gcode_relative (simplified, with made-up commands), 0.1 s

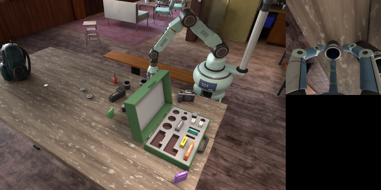R 260 -421 53, 0 -1 -100, 70 -71 0, 55, tips 0 -36 147, 31 18 147, -31 18 147. Base. Camera 1474 195 921, -69 -40 -60, -51 86 1

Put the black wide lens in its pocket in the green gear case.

G91 G1 X0.5 Y-0.4 Z-2.5 A0.0 B0.0 C0.0 S55.2
